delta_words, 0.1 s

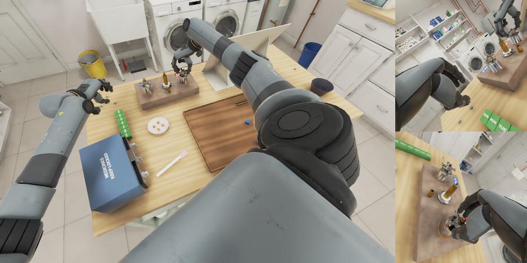R -76 516 720, 0 100 3, -98 -1 20, 38, tips 17 19 123, 26 75 124, 6 74 124, -13 41 62. L -388 486 510, 4 89 46, -8 47 -88, 32, tips 17 -23 124, 26 -71 125, 6 -71 124, -15 -71 121. Base. Head -40 57. Camera 634, 0 83 55, 100 0 0

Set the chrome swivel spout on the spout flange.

R right 0 close 1t500501501i500499500m500500500r500499505 L right 0 open 1t500500500i500500500m500501500r500500500 B500500500
